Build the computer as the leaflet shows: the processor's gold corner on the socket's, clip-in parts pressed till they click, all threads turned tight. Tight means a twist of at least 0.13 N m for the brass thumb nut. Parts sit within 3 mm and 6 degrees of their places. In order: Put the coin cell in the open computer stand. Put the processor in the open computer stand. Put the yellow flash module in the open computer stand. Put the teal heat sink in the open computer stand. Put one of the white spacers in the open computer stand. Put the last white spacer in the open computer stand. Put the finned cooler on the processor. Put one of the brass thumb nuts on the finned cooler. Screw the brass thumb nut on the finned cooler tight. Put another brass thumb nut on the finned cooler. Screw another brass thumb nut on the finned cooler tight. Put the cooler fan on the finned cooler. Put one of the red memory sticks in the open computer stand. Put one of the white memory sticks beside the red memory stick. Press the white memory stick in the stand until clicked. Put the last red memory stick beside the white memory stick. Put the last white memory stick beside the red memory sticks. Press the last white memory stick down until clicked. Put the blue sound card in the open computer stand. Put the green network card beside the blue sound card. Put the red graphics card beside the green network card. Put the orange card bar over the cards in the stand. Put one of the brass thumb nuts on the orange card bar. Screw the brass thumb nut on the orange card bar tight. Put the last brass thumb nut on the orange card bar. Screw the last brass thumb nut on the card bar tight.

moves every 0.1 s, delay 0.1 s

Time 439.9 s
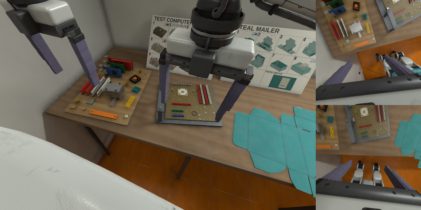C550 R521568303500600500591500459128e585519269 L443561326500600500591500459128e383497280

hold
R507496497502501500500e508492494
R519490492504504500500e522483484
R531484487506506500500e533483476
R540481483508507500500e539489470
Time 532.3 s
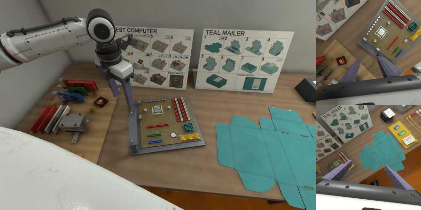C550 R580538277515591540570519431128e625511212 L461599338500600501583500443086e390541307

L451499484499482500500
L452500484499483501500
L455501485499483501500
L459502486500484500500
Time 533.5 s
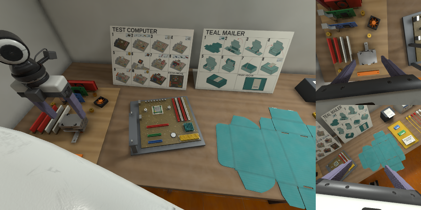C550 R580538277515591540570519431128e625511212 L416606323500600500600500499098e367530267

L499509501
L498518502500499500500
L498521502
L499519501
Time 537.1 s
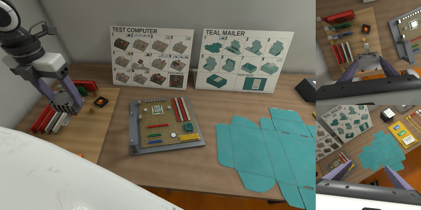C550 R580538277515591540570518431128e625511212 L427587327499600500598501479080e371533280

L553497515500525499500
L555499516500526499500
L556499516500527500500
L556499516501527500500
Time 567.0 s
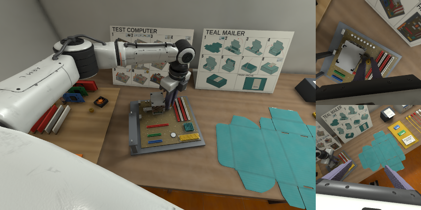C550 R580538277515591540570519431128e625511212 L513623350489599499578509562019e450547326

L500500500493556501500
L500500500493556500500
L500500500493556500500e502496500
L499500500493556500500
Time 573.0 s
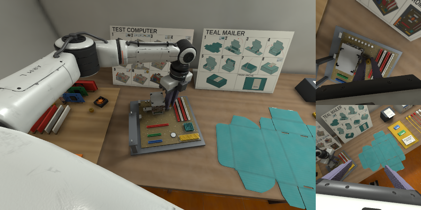C550 R580538277515591540570519431128e625511212 L513623349488599498579511560019e451545326

hold
L499500500500500500494
L499500500499504500500
L500500500496523500500e502495500
L500500500494545500500
L500500500493555500500
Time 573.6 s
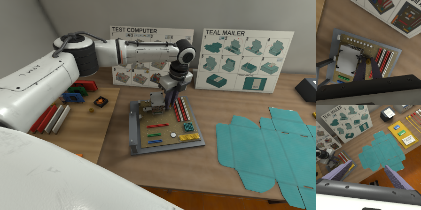C550 R580538277515591540570519431128e625511212 L513623349488599498591511540019e451544326

L500500500493556500500
L500500500492556500500e504497500
L500500500493557500500
L499500500494557500500
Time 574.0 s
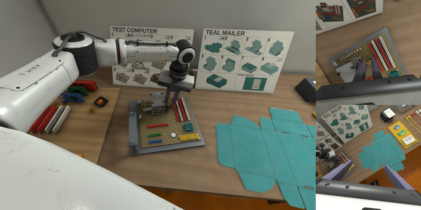C550 R580538277515591540570519431128e625511212 L513623349489599498590509457019e451544326

L499500500494557500500
L499500500493557500500e502497500
L499500500493557500500
L500500500494557499500
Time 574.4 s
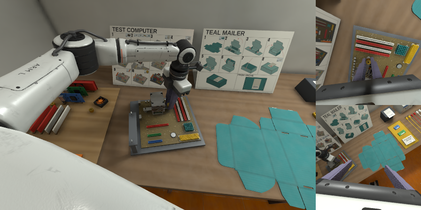C550 R580538277515591540570519431128e625511212 L513623349488599498527501404018e451543326

L500500500493557499504
L499499500492557499500e499498500
L499499500492556499500
L499499500492556500500
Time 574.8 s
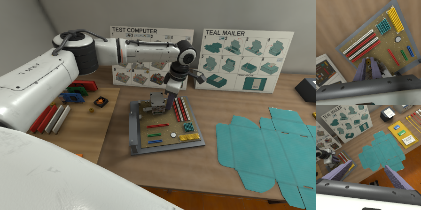C550 R580538277515591540570519431128e625511212 L513624349489599499445493417018e450544326

L499499500492557500500e502497500
L499499500492557500500
L499499500493557500500
L499499500493557500500
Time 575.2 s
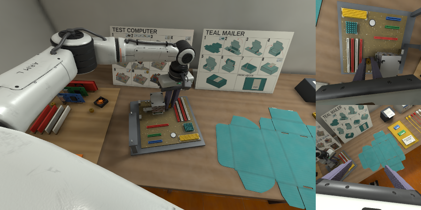C550 R580538277515591540570519431128e625511212 L513624349489599499401489487019e450543327

L499499500493557500500e502497500
L499499500493557500500
L499499500494553500500
L499499500496533501500
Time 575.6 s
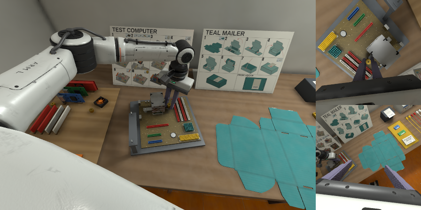C550 R580538277515591540570519431128e625511212 L513623349489599498419493559018e450543327

L499500500499512501500
hold
hold
L499500500501500501510
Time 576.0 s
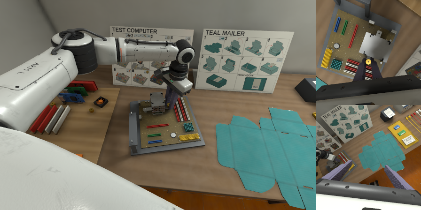C550 R580538277515591540570519431128e625511212 L513623349489599498440495580018e451543326

L499500500501500501506
hold
hold
hold
hold
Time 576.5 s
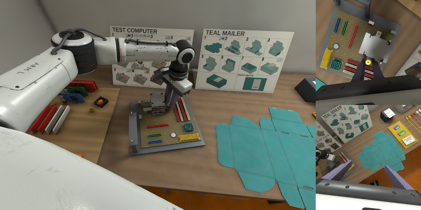C550 R580538277515591540570519431128e625511212 L513623349488599498440494580024e451543327

L501493500501492500500
L503482501502478500500e502489501
L503481501504464501500e501489500
L502490500506453501500e500494500
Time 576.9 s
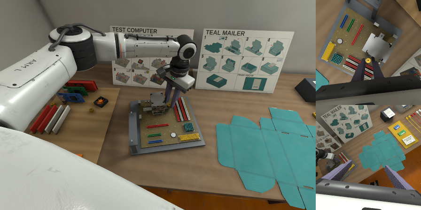C550 R580538277515591540570519431128e625511212 L514618350488599498419492558024e451540327

L500498499506447501500e499500500
L500500500506445501500
L500500500507444501500e500500500
L500501500507444501500
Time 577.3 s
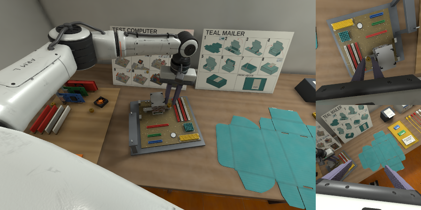C550 R580538277515591540570519431128e625511212 L514617349489599498401488491024e451540327

L500500500507444501500
L500501500506445501500e501498500
L500500500506445501500
L500499500506444501500
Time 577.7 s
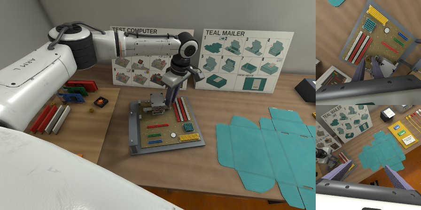C550 R580538277515591540570519431128e625511212 L514617349488599498450493414024e451540327

L500500500507444501500
L500501500507445502500e503499500
L500500500506445501500
L500499500506445501500
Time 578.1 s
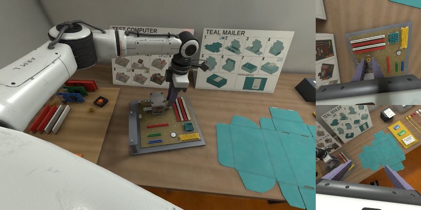C550 R580537277515591540570519431128e625510212 L514616349488599498530502405024e452539327

L499499500507444501500
L500500500507444501500e501499500
L500500501506445501500
L500500500506445501500
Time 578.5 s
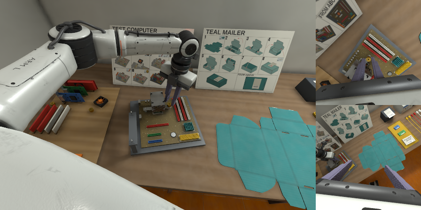C550 R580538277515591540570519431128e625511212 L514617350488599498590510458024e452540327

L500501500507445501500e500500500
L500501500507445501500
L499506500506449501500
L498517499505457501500
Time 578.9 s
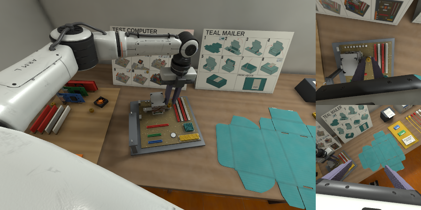C550 R580538277515591540570519431128e625511212 L514618350487599498592513537024e452541327

L498519500504471500500e500507500
L499511500502487500500
L500502500500497500494
hold
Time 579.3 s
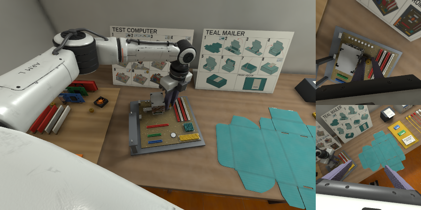C550 R580538277515591540570519431128e625511212 L513623350487599498579511561024e452543326

hold
hold
L500499500500500499494
hold
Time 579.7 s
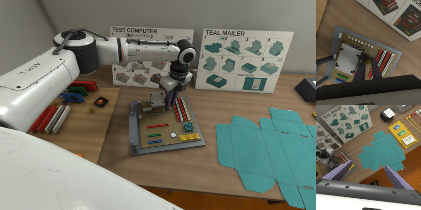C550 R580538277515591540570519431128e625511212 L513623349488599498579511560019e451543326

L500499500499512500494
L500500500496534500500
L500500500494549500500
L500499500493553500500e503498500
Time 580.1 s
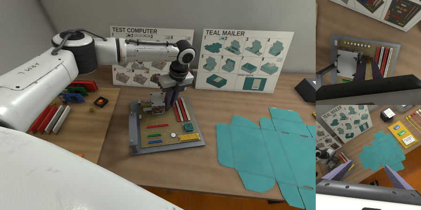C550 R580538277515591540570519431128e625511212 L513623350489599499597511521019e451544327

L500499500493554500500
L500499500493554500500
L500499500493555500500e504497500
L499499500494555500500
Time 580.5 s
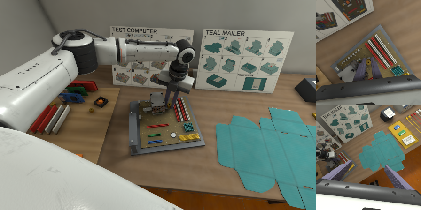C550 R580538277515591540570519431128e625511212 L513623349489599498587509452019e451543326

L499499500494554500500
L499499500494554500500
L499500500495554500500e501498500
L499500500494555499504
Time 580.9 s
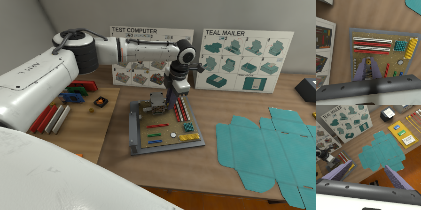C550 R580538277515591540570519431128e625511212 L513623349488599498525501403018e451543326

L499500500493555499500
L499500500493554499500e501498501
L499500500492554500500
L499500500492554500500
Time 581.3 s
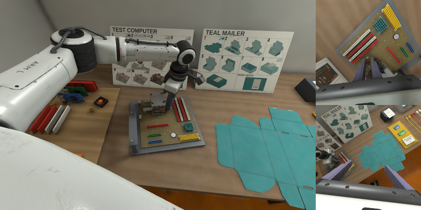C550 R580538277515591540570519431128e625511212 L513623349489599500446494416018e451542327

L499500500492554500500
L499500500493554500500e502498500
L499500500493555500500
L499500500493555500500
